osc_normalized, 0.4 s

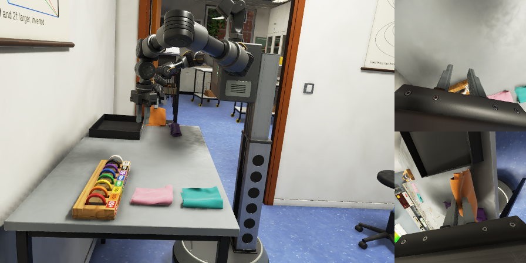R 442 -315 103, 0 71 -71, -1 -71 -71, 11. L 460 327 167, 0 0 -100, -76 65 0, 33. Base. Camera 337 1621 464, -8 -97 -25, -99 6 9

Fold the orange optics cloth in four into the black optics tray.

[0.042, 0.084, 0.190, -0.371, 0.020, -0.096, 1.00, 0.000, 0.000, 0.000, 0.000, 0.000, 0.000, 0.40, 0.000, 0.000, 0.000]
